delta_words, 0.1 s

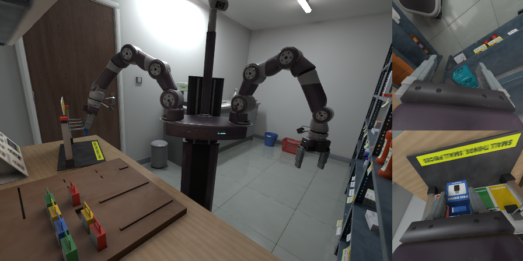R -599 290 964, -29 94 -20, 57 0 -82, 51. L 518 323 697, 0 100 0, 100 0 5, 94. Base. Camera 438, 2 28 96, 100 -7 0

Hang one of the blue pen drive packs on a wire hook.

R left 8 near 7 tipnear 1 tipleft 1 close 5 L right 0 tipaway 0 B500500500
